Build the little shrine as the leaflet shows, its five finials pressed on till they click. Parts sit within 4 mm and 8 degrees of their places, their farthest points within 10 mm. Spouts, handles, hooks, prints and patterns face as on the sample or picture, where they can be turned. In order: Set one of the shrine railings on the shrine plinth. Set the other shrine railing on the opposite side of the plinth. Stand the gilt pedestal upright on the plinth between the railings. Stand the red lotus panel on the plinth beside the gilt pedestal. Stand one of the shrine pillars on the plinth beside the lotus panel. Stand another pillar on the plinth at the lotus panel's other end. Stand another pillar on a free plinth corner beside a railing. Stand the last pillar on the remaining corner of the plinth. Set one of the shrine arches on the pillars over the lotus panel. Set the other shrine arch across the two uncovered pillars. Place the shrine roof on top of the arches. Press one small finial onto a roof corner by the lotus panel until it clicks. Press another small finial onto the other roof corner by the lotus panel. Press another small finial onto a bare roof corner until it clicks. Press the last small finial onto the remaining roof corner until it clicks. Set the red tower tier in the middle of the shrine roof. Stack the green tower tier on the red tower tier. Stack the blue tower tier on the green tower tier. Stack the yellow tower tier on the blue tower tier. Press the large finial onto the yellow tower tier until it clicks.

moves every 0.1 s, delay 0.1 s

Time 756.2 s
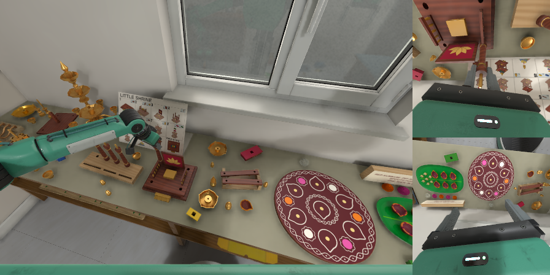C547 R644568314500600499400500501110e649516221 L441654379516595526414500551024e365586302 E500547

hold
L499512498
L499515497500500500500
L498516497
L498515497
hold
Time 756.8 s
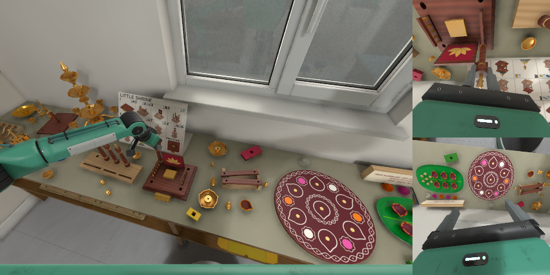C547 R644568314500600499400500501110e649516222 L442655379516595528414500551024e364587302 E500547

hold
hold
L499506498
L499501498498499501514
L499500498
L499500498500500500500
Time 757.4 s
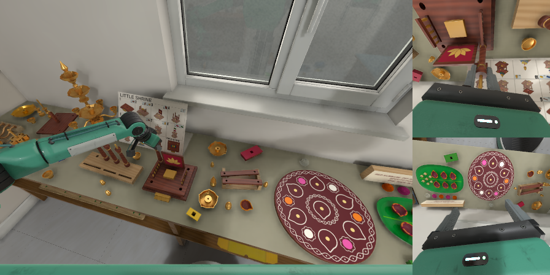C547 R644568314500600499400500501110e649516221 L441656379516595527414500551028e365587302 E500547

hold
hold
hold
hold
L500493499
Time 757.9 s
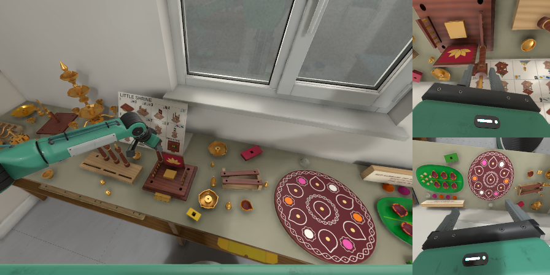C547 R644568314500600499400500501110e649516221 L442656378516595527414500551038e365587301 E500547

L500485499
L499476499
L499471499e497486502
L499469499
L496471500500499500505
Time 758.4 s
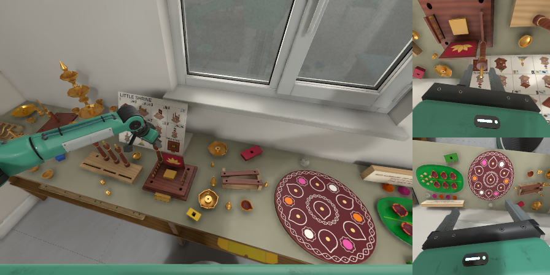C547 R644568314500600499400500501110e649516220 L442647378516595527414500551038e364583301 E500547

L480481501499496500500
L461490504500493500500
L449496505500490500500
L445496505500489499500
L444496505500489500500e483490480
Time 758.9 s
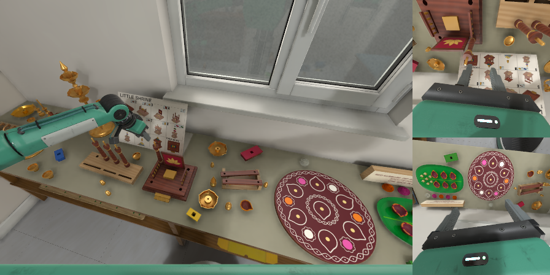C547 R644568314500600499400500501110e649516220 L428638380513595528409500542043e357578296 E500547

L444496505500489500500
L445495506500489500500
L445496505501489500500
L445496505501489501500
L444496505500489501500
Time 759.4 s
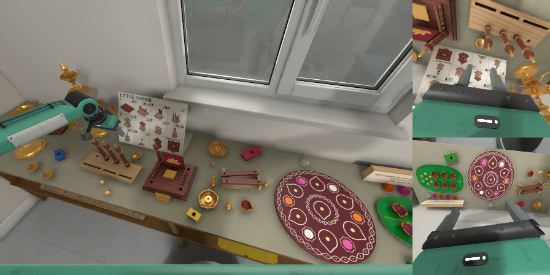C547 R644568314500600499400500501110e649516221 L398636384508595530403501522043e349574285 E500547

L444496505500489500500
L448498505500490500500e496495494
L458501504500492500500e498496497
L471503502500494501500
L485503500
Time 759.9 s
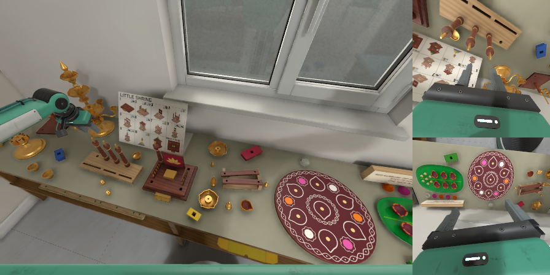C547 R644568314500600499400500501110e649516221 L370635388502595530400501504043e346572280 E500547

hold
L500499499501499500500
hold
L500499499500500500500
hold
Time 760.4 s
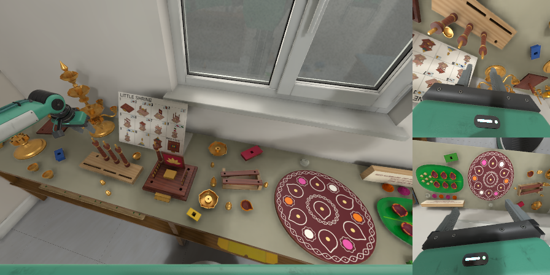C547 R644568314500600499400500501110e649516221 L366636388500595531400500500043e346573280 E500547

hold
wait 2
L501499499
L502499499
hold
hold
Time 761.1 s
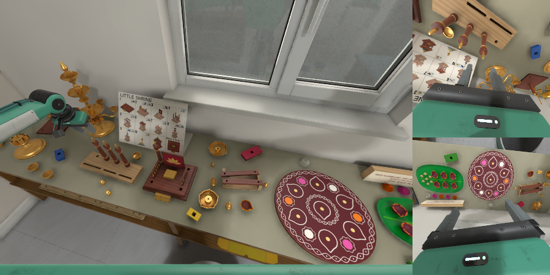C547 R644568314500600499400500501110e649516221 L366636388500595531400500501043e346573280 E500547

hold
L499509498
L498519499
L498527499
L499530499
L499532499
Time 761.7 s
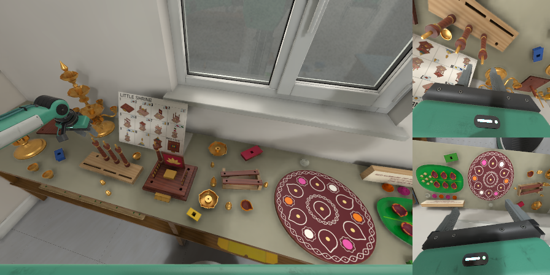C547 R644568314500600499400500501110e649516221 L366644388500595531400500501043e347575281 E500547

L500530499
L500522499
L500512499
L499504498
hold
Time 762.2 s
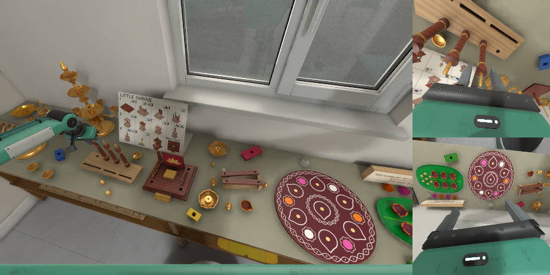C547 R644568314500600499400500501110e649516221 L366658388500595531400500501043e349580282 E500547

L500499499
L500499500500501500460
L500499499500501500460
L500499499500500500460
L500499499500500500475
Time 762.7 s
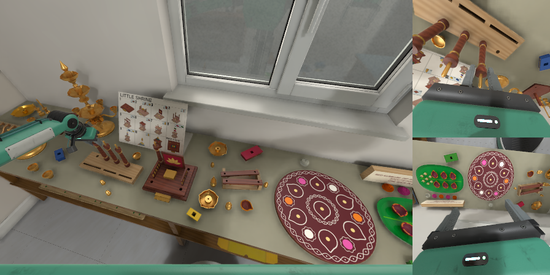C547 R644568314500600499400500501110e649516221 L366658388500595531400500501025e349581282 E500547

hold
hold
L500494499e500496502
L500488499e499493501
L500481499
L500475499
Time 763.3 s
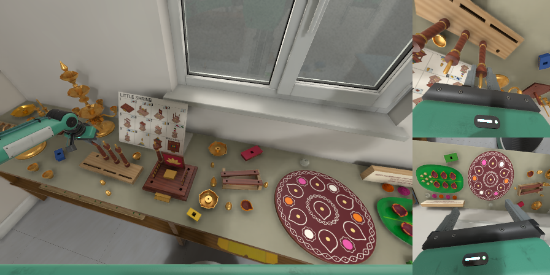C547 R644568314500600499400500501110e649516221 L366656388500595531400500501024e349579282 E500547

L501464499
L504456501
L514453505500503500500
L526457510500507500500
L539471516500510500500e511495521
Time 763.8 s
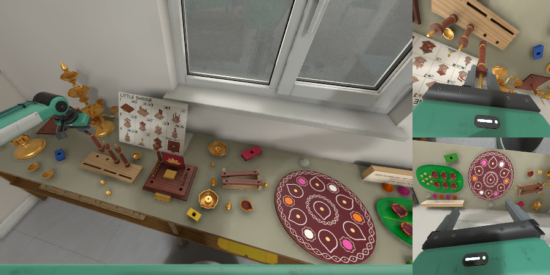C547 R644568314500600499400500501110e649516221 L368637389501595531400500503024e347573281 E500547

L548486520500511500500e517497530
L552496521500512500500
L552500521500513500500
L552502521500513499500
L552502521501513499500
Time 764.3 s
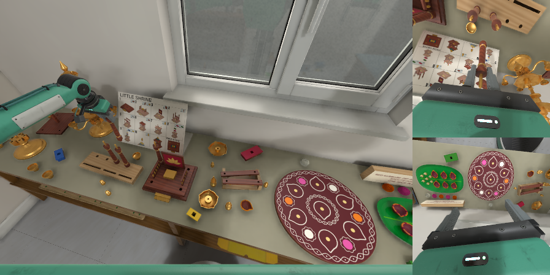C547 R644568314500600499400500501110e649516220 L393629399507595529403500524024e356573295 E500547

L552502519501513500500
L553502515500513500500e530503529
L555501507500514500500e527500525
L555501497501515500500
L553502485501515500500
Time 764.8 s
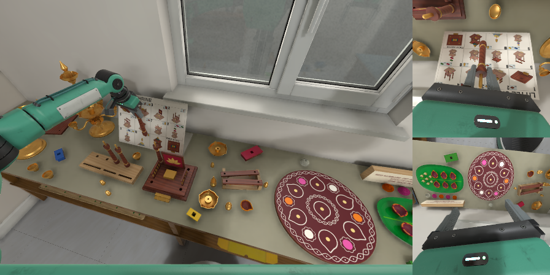C547 R644568314500600499400500501110e649516220 L423630408515595527412500548024e371575310 E500547

L550502475500514500500
L547502469499513500500
L545502466499513500500e506503504
L545502466500513499500e506502504
L545502466500513499500
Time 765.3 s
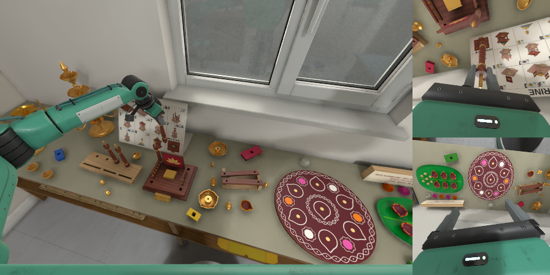C547 R644568314500600499400500501110e649516220 L450632395520595522428499569024e375578314 E500547

L545504465500513500500
L543507466500513500500
L539518469500511500500
L532529474499509500500
L519531484500506500500e512514503
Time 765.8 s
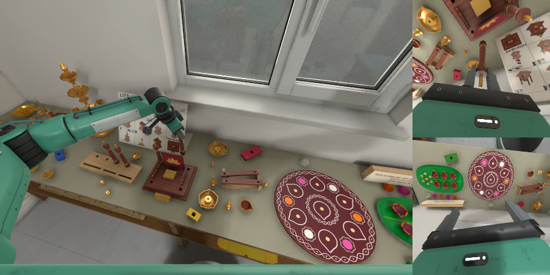C547 R644568314500600499400500501110e649516220 L474637377525595517446499584024e381582317 E500547

L507527492
L501514497500501499500
L499504498
hold
L499499499
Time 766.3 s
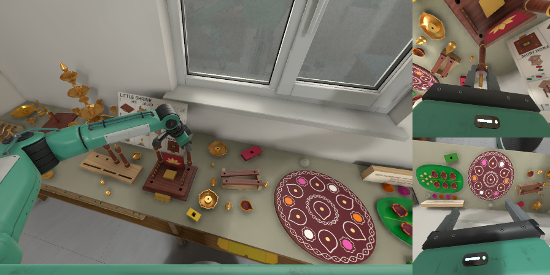C547 R644569314500600499400500501110e649516220 L479648373526595515451500587024e384587317 E500547

hold
hold
L498499499
hold
L498499499
hold
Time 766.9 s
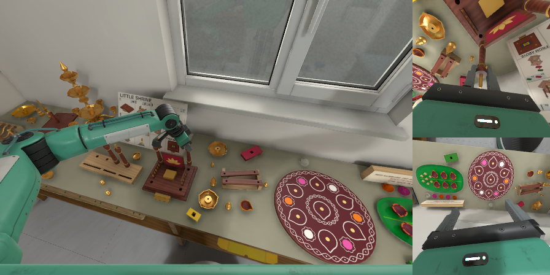C547 R644569314500600499400500501110e649516220 L479648373526595515451500587024e384587317 E500547

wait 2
L498499495
L496500490
L495502488
L496504489
L498505493
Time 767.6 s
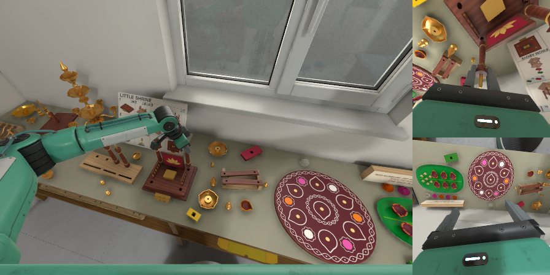C547 R644569314500600499400500501110e649516220 L478649370526595515451500587024e382588315 E500547

L499505497
L499505499
L499505499
L499504499
L499504499
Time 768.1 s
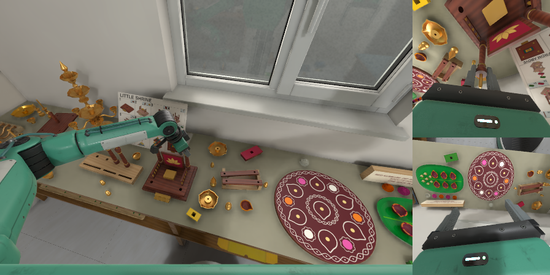C547 R644569314500600499400500501110e649516220 L478652368526595515451500587024e382589314 E500547

L499507499
L499509499
L499510499
L499510499
hold
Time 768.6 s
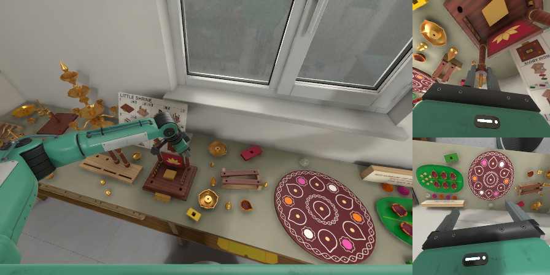C547 R644569314500600499400500501110e649516221 L478654369527595515451500587024e382590315 E500547

L498508499
hold
hold
hold
L498509498
L498512497
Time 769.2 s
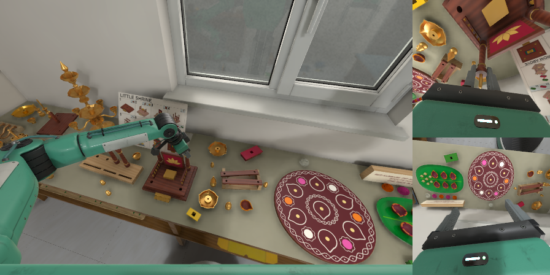C547 R644569314500600499400500501110e649516221 L478655369527595515451500587024e382591315 E500547

L498514498
L498514498500499501500
hold
hold
hold
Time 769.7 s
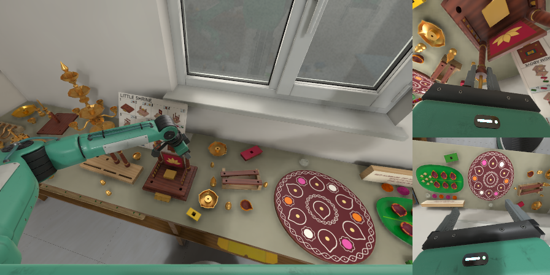C547 R644569314500600499400500501110e649516222 L478656369527595516451499587024e382592314 E500547

L498505499
L498501498499500500514
L498500499
L499498499
hold
hold
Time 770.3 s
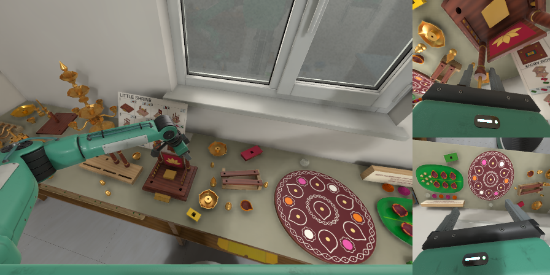C547 R644568314500600499400500501110e649516220 L477657368527595515451500587038e382592313 E500547

hold
hold
L499493500
L499485499e500491504
L499476499
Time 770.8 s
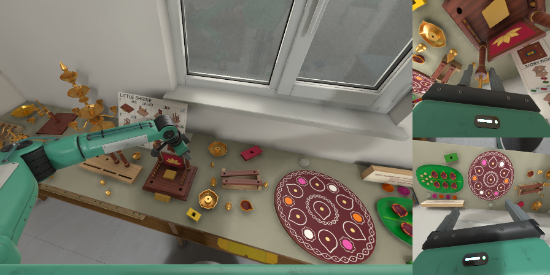C547 R644569314500600499400500501110e649516220 L477655368527595515451500587038e382591313 E500547

L500471499
L500468499
L496471499500499500505
L480481502500494500500
L463492504500489500500
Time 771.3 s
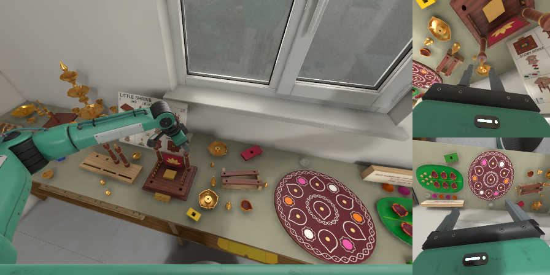C547 R644568314500600499400500501110e649516220 L477641368526595516450499587043e380584315 E500547

L451498506500485500500e472493480
L447499507500484500500e471491478
L446498507500484500500
L447498506500483500500
L447498506500483500500
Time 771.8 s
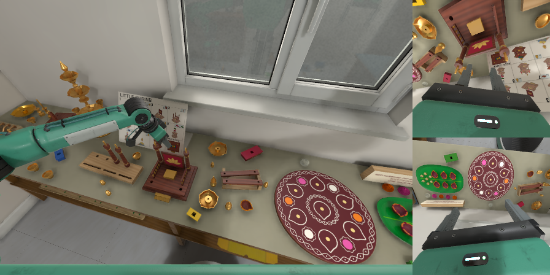C547 R644568314500600499400500501110e649516221 L453638372522595522429500571043e365580304 E500547

L447498507500484500500
L446498507500484500500
L446498506500483500500
L446498506500483500500e485492481
L447498506500484501500e487491483
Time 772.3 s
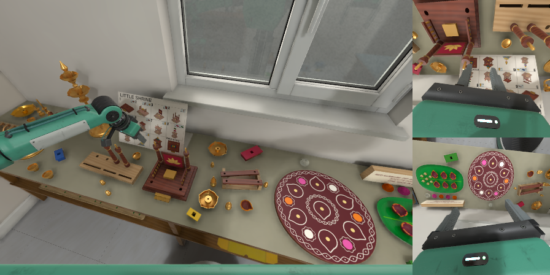C547 R644568314500600499400500501110e649516221 L424638377514595527411500545043e354578291 E500547

L447497507500484501500e489492485
L447497507500483500500
L446498506501483500500
L448498505501484500500
L458498504500487500500
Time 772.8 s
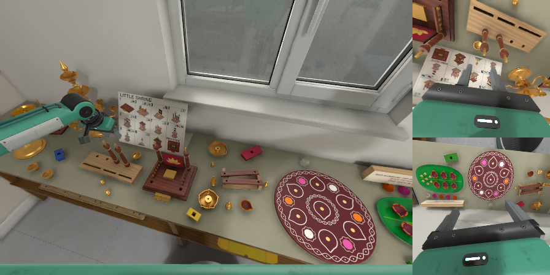C547 R644568314500600499400500501110e649516221 L395637381505595530401500515043e347574282 E500547

L470498503500491500500
L485499501500495501500
hold
L500499499
hold
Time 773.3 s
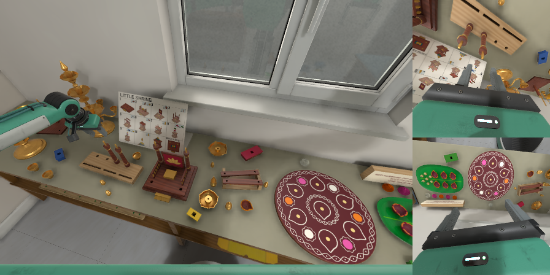C547 R644568314500600499400500501110e649516221 L381636383500595531400500500043e346573280 E500547

L500501499
L500509499
L500518499500501499500
L500526499
L499530500e504508504
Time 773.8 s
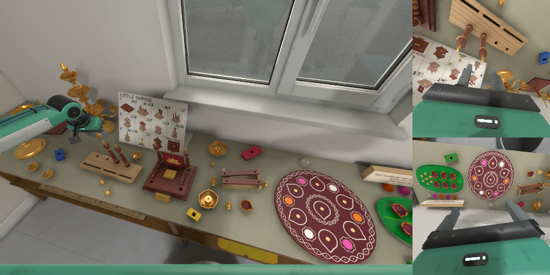C547 R644568314500600499400500501110e649516221 L381641383500595531400500501043e346575280 E500547

L500532499e504508504
L499530499
L500523498
L500512499
L500504499
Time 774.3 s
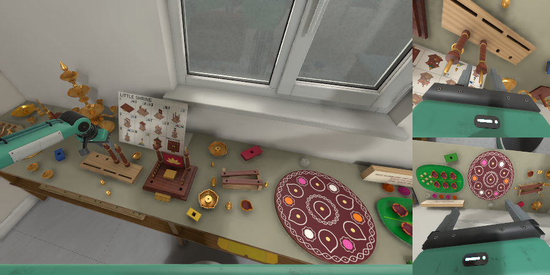C547 R644568314500600499400500501110e649516221 L381657383501595530400501501043e348579281 E500547

hold
hold
L500499499500500500460
L500499499500500500460
L500499499501500500469
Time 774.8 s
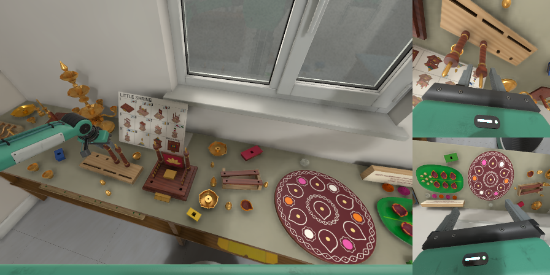C547 R644568314500600499400500501110e649516221 L381658383501595531400500501030e349580282 E500547

hold
L499499499500500500500
hold
hold
hold
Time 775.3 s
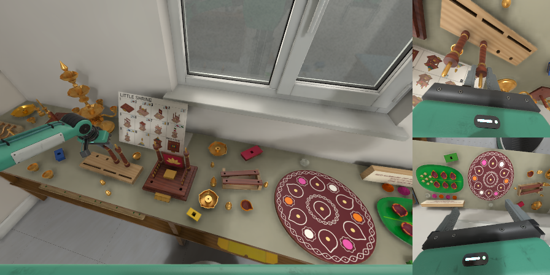C547 R644568314500600499400500501110e649516221 L381658383501595531400500501024e348580282 E500547

hold
L500494499
L500488499
L500481499
L500475499
L500466499
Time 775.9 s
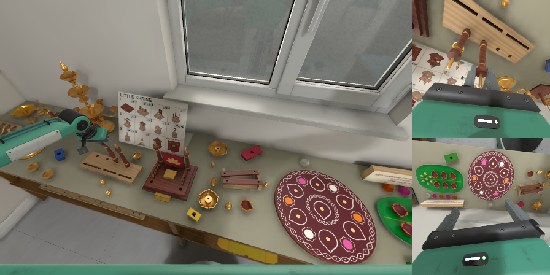C547 R644568314500600499400500501110e649516221 L381652383501595531400500501024e348579281 E500547

L502458496
L506454488
L513458478e492483489
L519472467
L525487459
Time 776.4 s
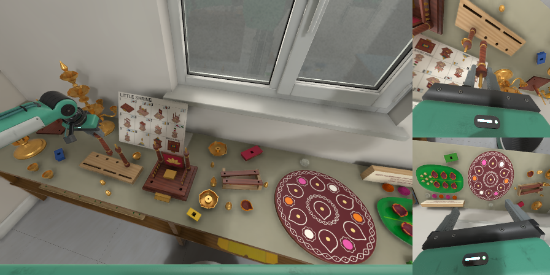C547 R644568314500600499400500501110e649516221 L385631377501595531400500501024e344571276 E500547

L531498458
L536504461
L542506469
L547506477
L551508486e511509525
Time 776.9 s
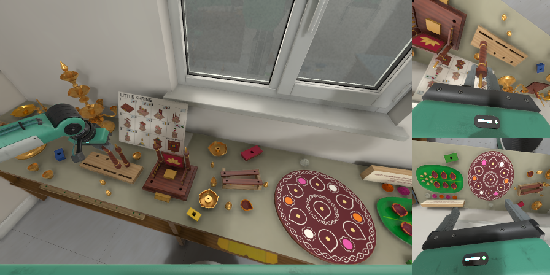C547 R644568314500600499400500501110e649516221 L404631357500595531400500501024e341570270 E500547

L550511493
L545521496
L536532496
L521532497
L508526498
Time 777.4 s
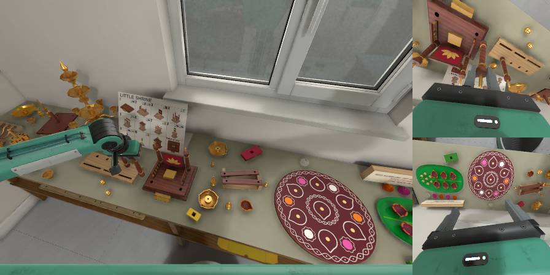C547 R644569314500600499400500501110e649516221 L427643353500595531400500501024e349578283 E500547

L502514498
hold
hold
hold
L504499499
L509500497
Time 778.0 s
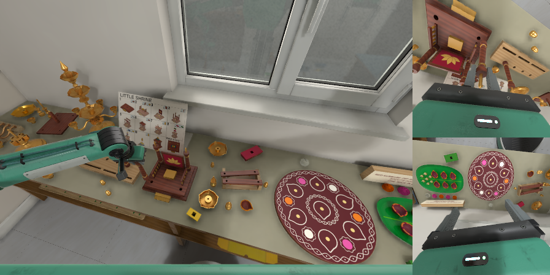C547 R644568314500600499400500501110e649516221 L429648353501595531400500501024e351582285 E500547

L511503496
L511505496
L506505497
L502505498
L500505499
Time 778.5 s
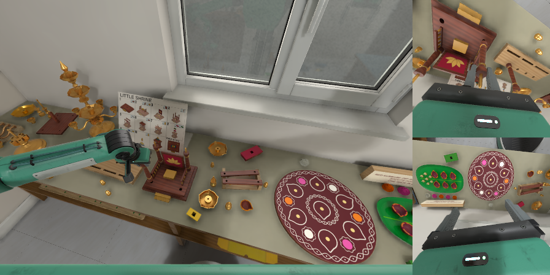C547 R644568314500600499400500501110e649516221 L434650352501595531400500501024e353585288 E500547

L499505499
L499504499e500498502
L499504499
L499507499
L499510499
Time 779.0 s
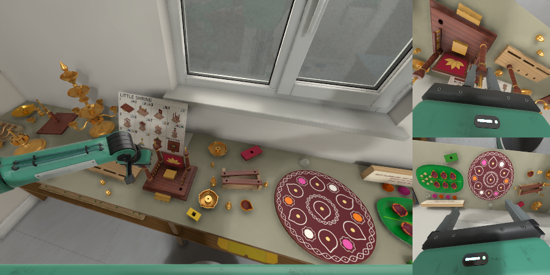C547 R644568314500600499400500501110e649516221 L434652352501595531400500501024e353584288 E500547

L499511499
L499511499
hold
L498510498
hold
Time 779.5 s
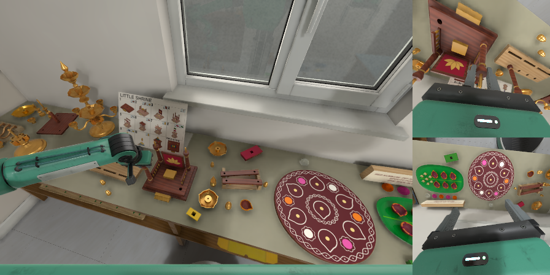C547 R644568314500600499400500501110e649516222 L434654353501595532400500501024e354585289 E500547

hold
hold
L498512498498500499500
L498515499
L498516498
L499515498498500500500
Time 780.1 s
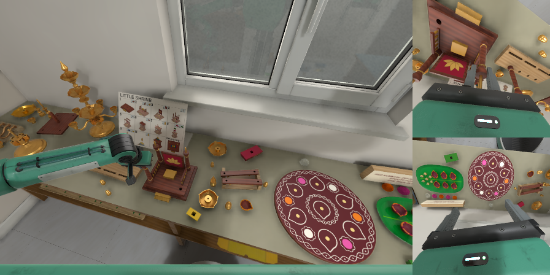C547 R644568314500600499400500501110e649516222 L434655353501595532400501502024e354586289 E500547

L499513498
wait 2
L498505498
L498501497499500499514
L499500498
hold
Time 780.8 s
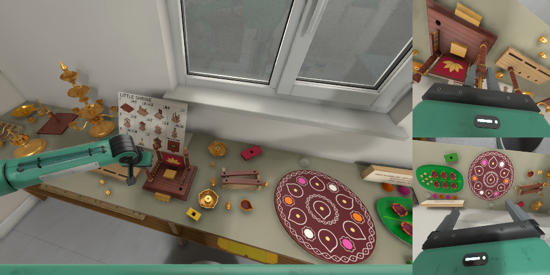C547 R644568314500600499400500501110e649516221 L434656352501595530400501502033e354586288 E500547

hold
hold
L499499499
hold
hold
hold
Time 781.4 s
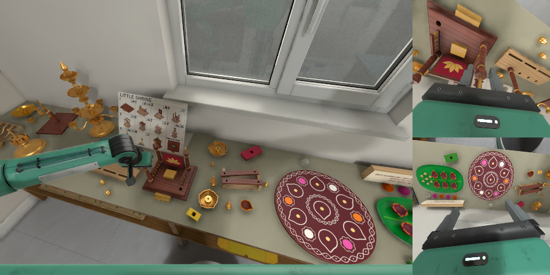C547 R644568314500600499400500501110e649516221 L434656352502595530400501502038e354586288 E500547

L499492499
L499485499
L500477499
L500472499
L500468500
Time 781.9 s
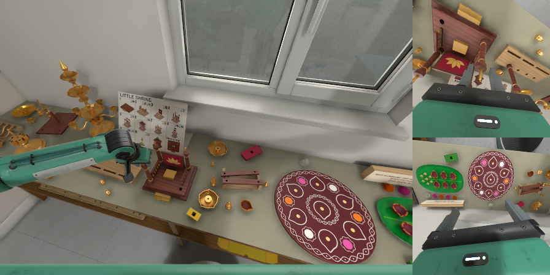C547 R644568314500600499400500501110e649516221 L434649352502595530400501502038e353584288 E500547

L497470500499500500505
L485479509e495488497
L472491518500500500500e493488493
L463495524
L460495525
